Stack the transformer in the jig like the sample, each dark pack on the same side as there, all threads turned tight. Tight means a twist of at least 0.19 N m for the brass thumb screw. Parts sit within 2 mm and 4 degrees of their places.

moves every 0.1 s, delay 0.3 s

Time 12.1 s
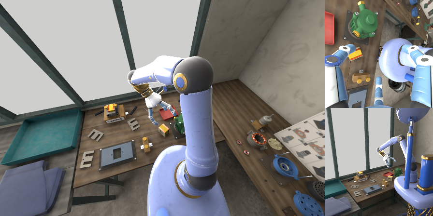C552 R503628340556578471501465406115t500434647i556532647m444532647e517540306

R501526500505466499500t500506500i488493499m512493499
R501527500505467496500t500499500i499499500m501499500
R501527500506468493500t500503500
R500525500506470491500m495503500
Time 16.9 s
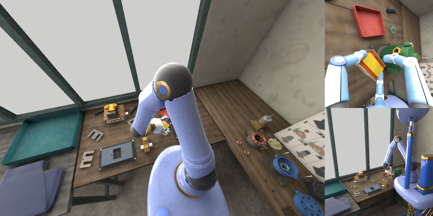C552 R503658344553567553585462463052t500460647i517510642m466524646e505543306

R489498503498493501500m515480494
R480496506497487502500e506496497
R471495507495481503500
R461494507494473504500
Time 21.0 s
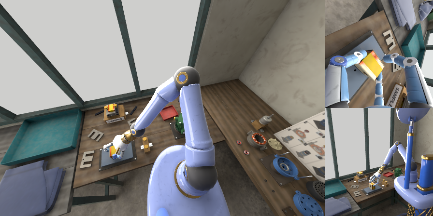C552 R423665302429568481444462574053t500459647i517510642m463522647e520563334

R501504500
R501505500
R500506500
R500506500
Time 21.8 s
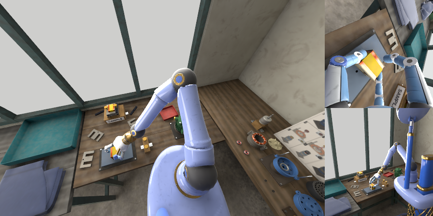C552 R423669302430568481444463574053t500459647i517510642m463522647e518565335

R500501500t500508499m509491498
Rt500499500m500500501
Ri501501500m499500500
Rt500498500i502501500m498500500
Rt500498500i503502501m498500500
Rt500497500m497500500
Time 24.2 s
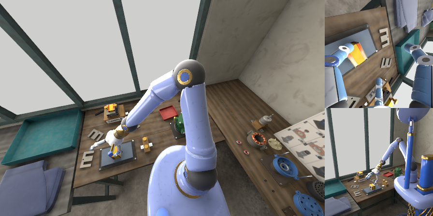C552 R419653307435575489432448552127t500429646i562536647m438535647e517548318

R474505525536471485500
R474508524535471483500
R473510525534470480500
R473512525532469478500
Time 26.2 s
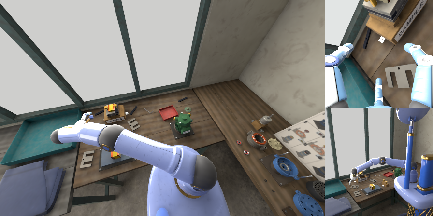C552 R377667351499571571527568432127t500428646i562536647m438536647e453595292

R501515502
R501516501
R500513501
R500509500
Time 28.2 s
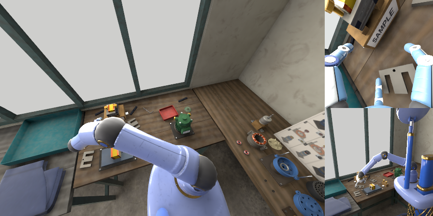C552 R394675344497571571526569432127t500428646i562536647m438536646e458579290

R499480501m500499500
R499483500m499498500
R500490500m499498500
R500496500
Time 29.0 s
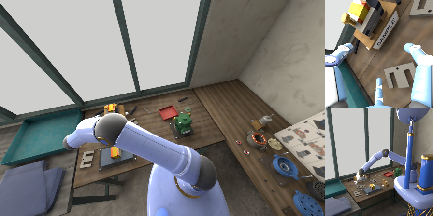C552 R395667344498571571526569432127t500428646i562536647m438536646e461574290

R501500499497512511500
R501500499496517516500
R501500499494524521500
R501500499492530525500
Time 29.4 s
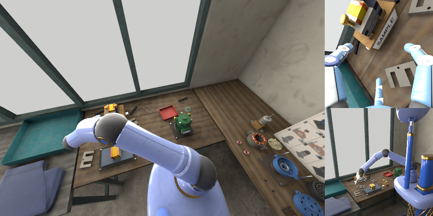C552 R395667344499572570520569430127t500428646i562536647m438536646e461574290

R501500499492533526500
R501500499492535527500
R501500499492535526500
R501500499492536525500
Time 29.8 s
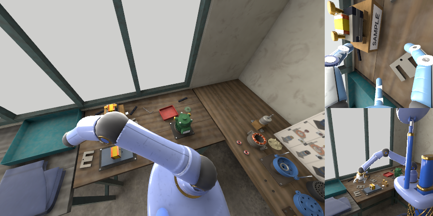C552 R395667344499576565476562426127t500428646i562536647m438536646e462572291

R502500499491537524500
R501500499491537523500
R501500499492538522500
R501500498492539521500
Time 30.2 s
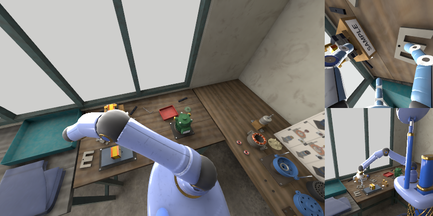C552 R395667343499582557427539444127t500428646i562536647m438536646e463571292

R501500498491540520500
R501500499491540518500
R501501499492540517500
R501501499492540516500e502501506
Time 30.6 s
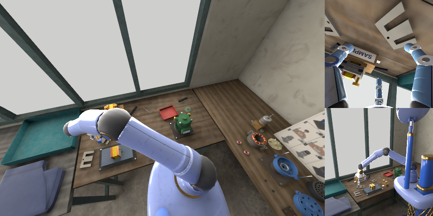C552 R396668342499588547400499499127t500428646i562536647m438536646e464570292

R502500499492541515500
R502500500492542514500
R501500499492543514500
R501501499492542513500
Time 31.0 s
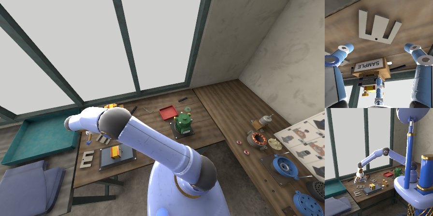C552 R396668341500592538416479549127t500428646i562536647m438536646e464571294

R501500499492543511500
R501501499492543509500
R501501499492543508500
R501501499493543507500
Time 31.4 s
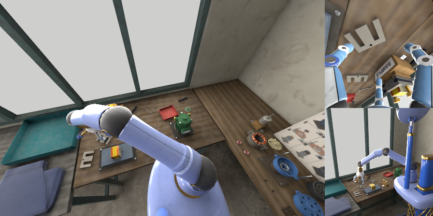C552 R397669340499596527474474593127t500428646i562536647m438536646e464571295

R501501499493544506500
R501502499492543505500
R502505499492542504500
R502508499493541503500
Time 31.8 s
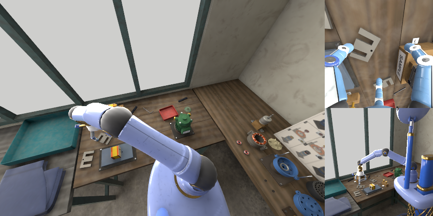C552 R397669339500599516539485591127t500428646i562536647m438536646e463573296

R501509499494536501500
R500509500495528501500
R501509500497520500500
R501506500498512500500
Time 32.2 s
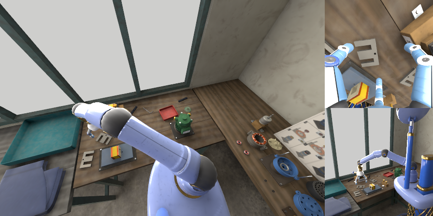C552 R398671339500600505586497551127t500428646i562536647m438536646e462576297

R500504499499505500500
hold
R500500500500500500500
hold
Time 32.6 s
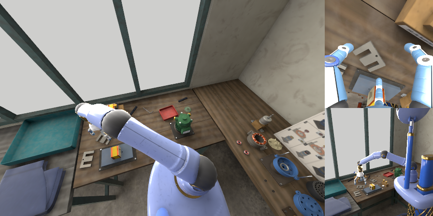C552 R398675338500600500598500522127t500428646i562536647m438536646e461579298

hold
R501506500
R501512500501500500500
R500517500502500499500
R500518500t500503500i497499500m503498500
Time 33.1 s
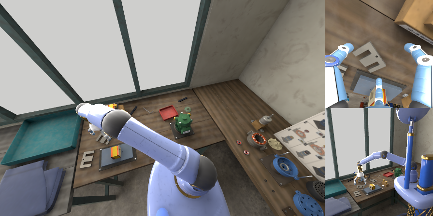C552 R398675338500600500598500521127t500428646i562536647m438536646e461580298

R500515500t500509500i493496500m508495500
R501509501t500512500i489494500m511493500
R501504500i490494500m511493500
Rt500506500i489494500m500500501
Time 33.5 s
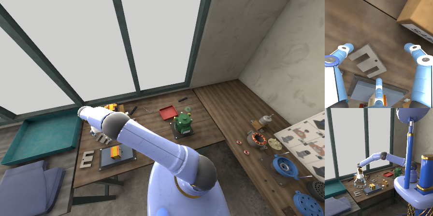C552 R398682338501600502598498521126t500429646i562536647m439536646e459583298

Rt500493500i489494500
Ri489494500
Rt500501501i497498501m505496501
Rt500512501i491495500m514491501
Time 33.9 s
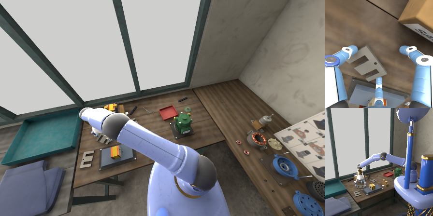C552 R398684338501600502598499521107t500438646i551530646m445532646e459585298

Rt500520500i484491498m523486499
Rt500518500i481489497m525485499
Rt500520499i483490496m528482497
Rt500522498i489494497m527480496
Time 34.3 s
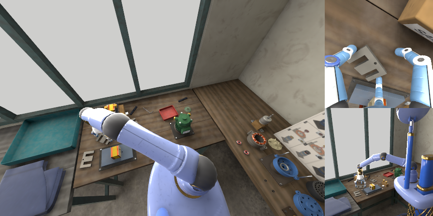C552 R398684338501600502598498521101t500437647i543525647m446532647e459585298

R500499502i494497498m525478496
R500495501i498499500m522476497
R500485501m520473497
R500476500
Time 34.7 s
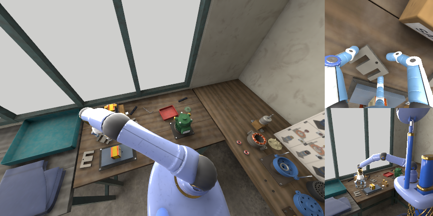C552 R398684338501600501598498520081t500441647i523513643m452535647e459585298

R501473500500499500500m519471497
R500477500
R500486499m518470497
hold
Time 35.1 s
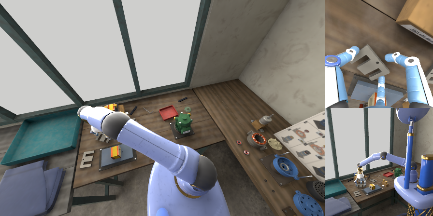C552 R398679338501600502598499521079t500442646i521512643m453536646e460582297

hold
hold
R501498498500496500500
R501496494500491500500
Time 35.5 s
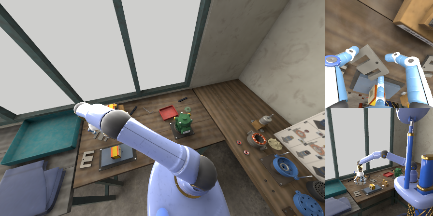C552 R398673338501600502598498521079t500441646i521512643m452535647e461579297

R501494488499484500500m519471496
R502491484499477500500
R503489478499469500500
R503488474499463500500m518471496
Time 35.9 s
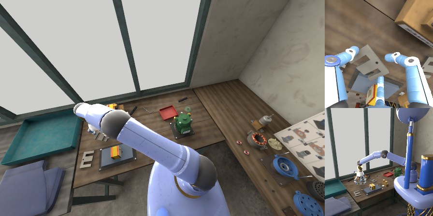C552 R398673338501600502597498525079t500441646i521512643m452535647e461578296

R504487471499459499500
R504487470499457499500
R504488470499457500500
R504490470499457500500
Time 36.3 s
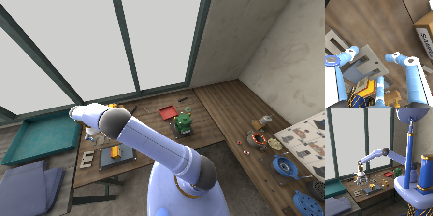C552 R399669329501600502576498565080t500440646i521512643m451534647e464571294

R503492470499456499500
R503495470499456499500
R504500471499458499500t501521499m518471496
R504505474499462499500
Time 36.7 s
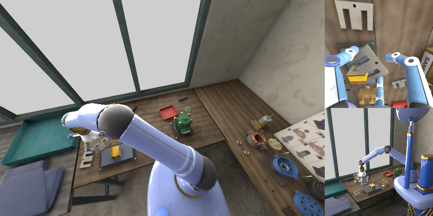C552 R400665316501600502522498597080t500440646i521512643m450533646e468564291

R503513477499467499500
R502520480498472499500e496508505
R502522485498480499500e494510506
R502521491499487500500e494509503
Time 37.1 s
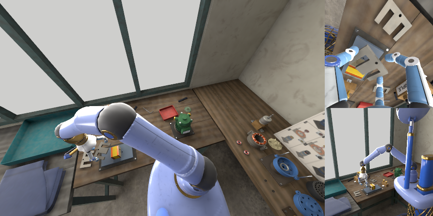C552 R401665304502600502461499592080t500440646i521512643m449533646e469561289

R501516495500493500500e495508501
R500510498500497500500
R500504500
hold
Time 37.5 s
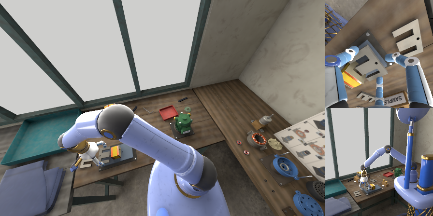C552 R402675297502600501434501575081t500440646i521512643m448532646e467564290

hold
R503499500501499500500
R504500501501498500500
R504501502501498501500
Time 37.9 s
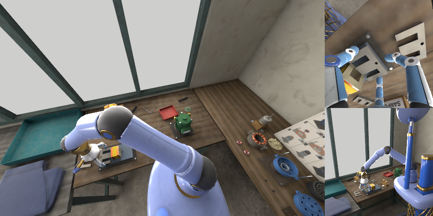C552 R402677297502600501432501573081t500440646i521512643m448532646e466566291

R504501502
R503500501500499500500
hold
hold
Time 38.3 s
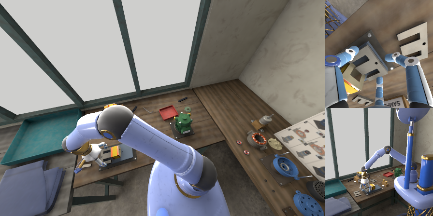C552 R403678297501600502430499572081t500440646i521512643m448532646e467565291

hold
R501499500
hold
R501498500
R502498501
R504498501500500500500
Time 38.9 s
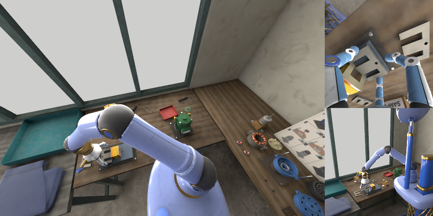C552 R404678298501600502429499571081t500440646i521512643m448532646e467564291

R506498502
R506498501
R504499501
R502499500
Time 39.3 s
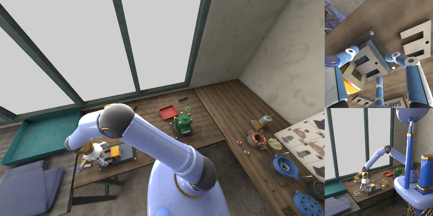C552 R405678298500600502430499571081t500440646i521512643m448532646e468564291

hold
hold
R505499501
R509499503
R514499504
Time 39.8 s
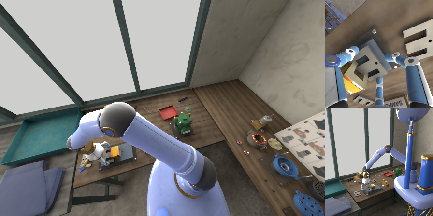C552 R406678298500600502430499571081t500440646i521512643m448532646e469563291

R517499505
R516498505
R514498504
R509499503
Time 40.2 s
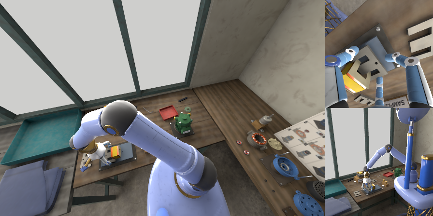C552 R410678299500600502429499571081t500440646i521512643m448532646e470561292

R506500502
R503500501
R502500500
hold
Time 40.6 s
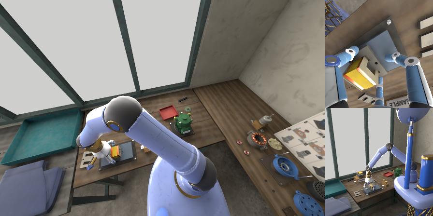C552 R415678301500600502429499571081t500440646i521512643m448532646e473558293

hold
R500500500t501516500m519482499
Rt500505500m505493500
Rt500499500m499500500
Rt500499500i501501500m498500500
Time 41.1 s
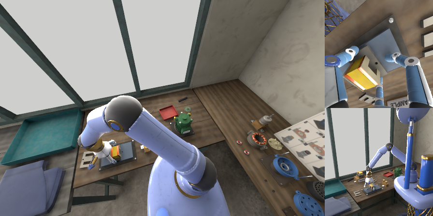C552 R416679301501600502430499571081t500440646i521512643m448532646e473558293

Rt500498500i502501500m498500500
Rt500498500i503502500m498500500
Rt500495500i508504501m495501500
Rt500491500i519511503m489504500
Rt500488500i529516503m486506500
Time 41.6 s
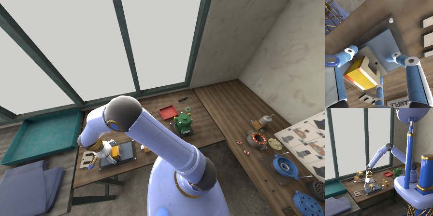C552 R416679301501600502430499571084t500438646i522513643m447534646e473558293

Rt500490500i531518502
Rt500496500i529516500m496501500
Rt500502500i522513498m501499500
Rt500505500i507504499m503498500
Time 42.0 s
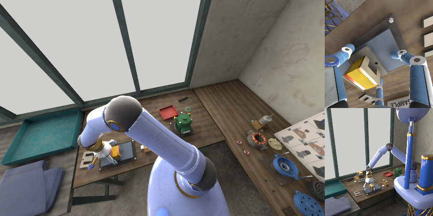C552 R416679301501600502430499571103t500431646i533519645m439537646e473558293

Ri499499500m503498500
R500499500i496498501m503498500
R500496500m504498500
R500491500
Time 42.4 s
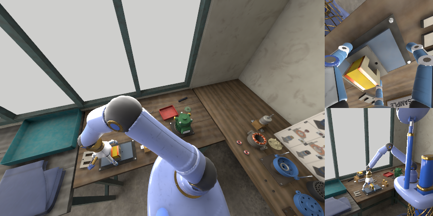C552 R416679301501600502430499571135t500427646i566538646m433539646e473558293

R501483501500499500500
R501476503500498500500
R503469509500493500500
R506466517500486499500
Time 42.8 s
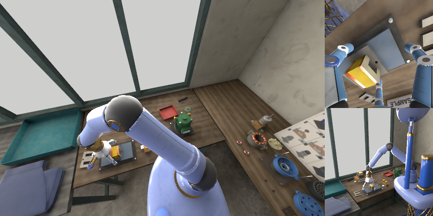C552 R416677301501600502430499571128t500429646i563536646m438536646e474557293

R509470528499477498500
R511475538499470498500
R514482547498463498500
R517487553498458498500
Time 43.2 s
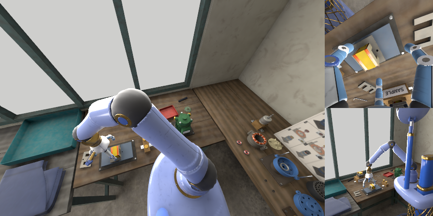C552 R418665305501600502422499563127t500429646i562536646m438536646e481552294

R518491557497455498500
R518492558497454498500
R517492557497455499500
R517493557497454500500
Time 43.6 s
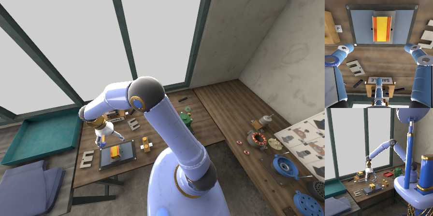C552 R424657323503600500401503516127t500429646i562536646m438536646e489551305

R518494556497454500500
R518496556497454499500
R517501556496455499500
R517508555496456500500
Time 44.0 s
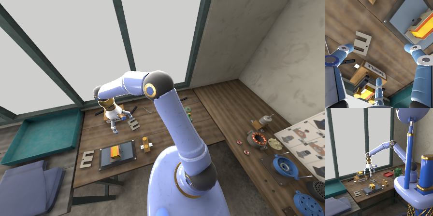C552 R432653348506600498413504450127t500429646i562536646m438536646e496557319

R516517551496460501500
R514524545497464501500
R510530535498472500500
R507533524499480500500
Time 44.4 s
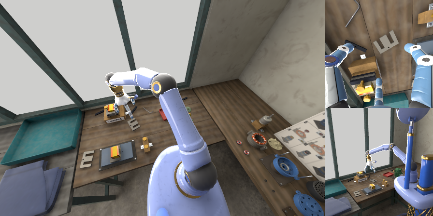C552 R440654371509599495462499408127t500429646i562536646m438536646e500569331

R503530514500488500500
R501524507501494500500
R500516502
R500510500
